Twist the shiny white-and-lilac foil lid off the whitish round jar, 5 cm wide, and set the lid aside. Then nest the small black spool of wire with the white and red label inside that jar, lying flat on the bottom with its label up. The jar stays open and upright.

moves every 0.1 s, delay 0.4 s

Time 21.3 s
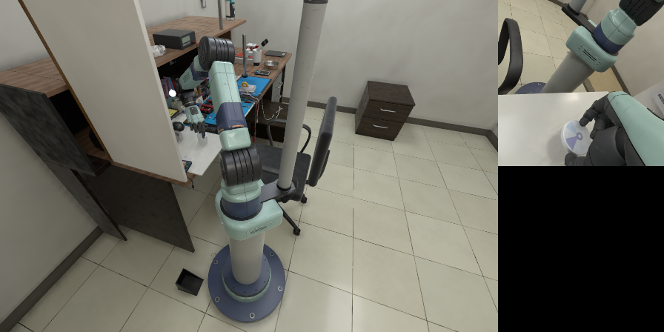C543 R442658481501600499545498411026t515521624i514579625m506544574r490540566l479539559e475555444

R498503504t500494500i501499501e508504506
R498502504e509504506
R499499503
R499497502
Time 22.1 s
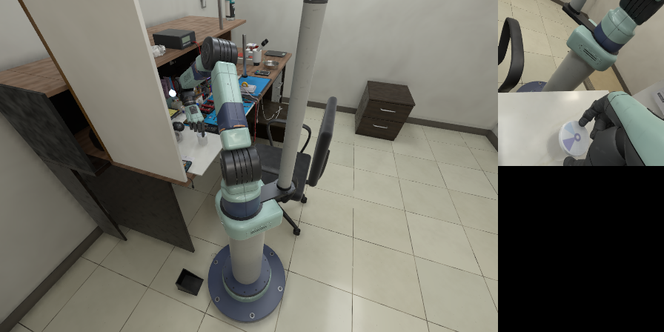C543 R441658483501600500545499411030t515516624i515578625m506544574r490540566l479539559e478556445

hold
hold
R501500498t500495500i500505500
R502500497
R502502497
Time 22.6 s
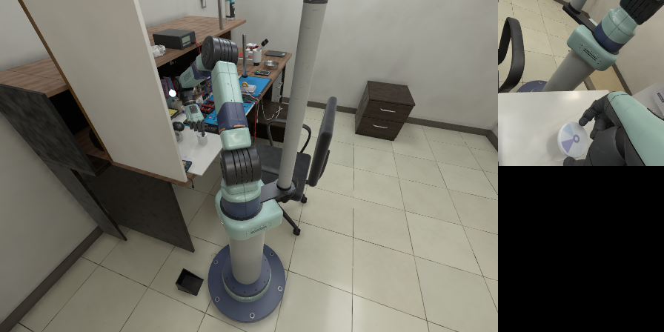C543 R441657483500600500545500411031t515515624i515579625m506544574r490540566l479539559e478556445

R502504498
R501506499
R501506500
R500504500
hold
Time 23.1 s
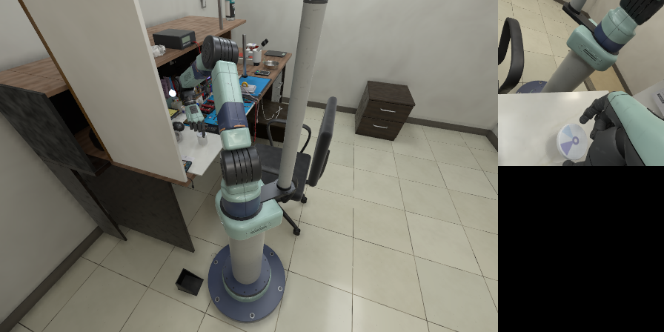C543 R442657482500600500545500411038t515511624i515583625m506544574r490540566l479539559e478555445

hold
hold
Rt500506500i500495500
hold
